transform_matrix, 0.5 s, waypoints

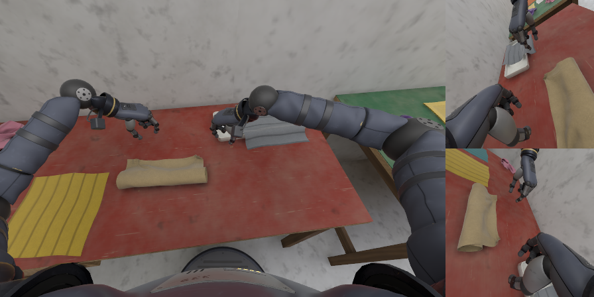R 515 -2 923, 0 0 -100, 51 86 0, 25, tips 15 19 124, 15 75 125, 7 44 74, -10 40 66, -21 39 60. L 537 267 921, -1 0 -100, -48 88 0, 25, tips 15 -19 124, 15 -75 125, 6 -43 74, -10 -40 66, -22 -39 59. Base. Head 0 54. Camera 123 1 1407, 58 0 -81, 0 -100 0
right matrix: -0.863 0.506 0.004 0.515 0.506 0.863 -0.003 -0.002 -0.004 0.000 -1.000 0.923; gripper: 0.025; thumb: 0.015 0.019 0.124; index: 0.015 0.075 0.125; middle: 0.007 0.044 0.074; ring: -0.010 0.040 0.066; little: -0.021 0.039 0.060
left matrix: -0.875 -0.484 -0.007 0.537 -0.484 0.875 -0.001 0.267 0.007 0.003 -1.000 0.921; gripper: 0.025; thumb: 0.015 -0.019 0.124; index: 0.015 -0.075 0.125; middle: 0.006 -0.043 0.074; ring: -0.010 -0.040 0.066; little: -0.022 -0.039 0.059
base: 0.000 0.000 0.000
head: 0.001 0.948

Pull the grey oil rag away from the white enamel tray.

right matrix: -0.858 0.513 0.004 0.515 0.513 0.858 -0.003 -0.003 -0.005 -0.001 -1.000 0.923; ring: -0.010 0.040 0.065; little: -0.021 0.039 0.059
left matrix: -0.875 -0.484 -0.008 0.537 -0.484 0.875 0.001 0.266 0.006 0.005 -1.000 0.922; thumb: 0.015 -0.019 0.125; little: -0.021 -0.039 0.059
base: 0.000 0.000 -0.252
head: -0.001 0.948
